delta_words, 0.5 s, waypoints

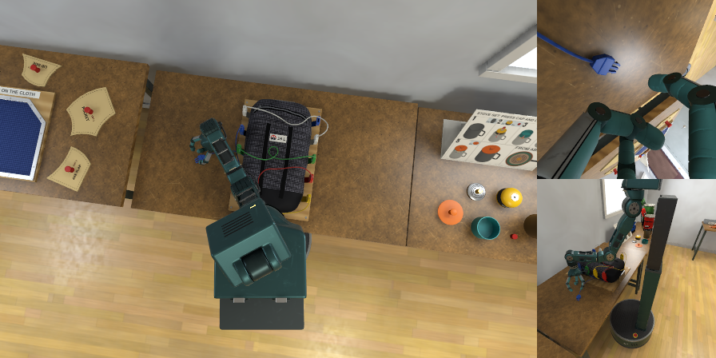R -308 1438 287, -55 76 -34, -65 -64 -40, 52, tips 0 29 106, 32 18 153, -32 19 153. Base. Camera 1524, -1 99 12, 100 1 0

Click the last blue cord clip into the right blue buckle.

R left 2 down 48 away 3 cw 5 open 1t500500500i500500500m500500500 B500500500
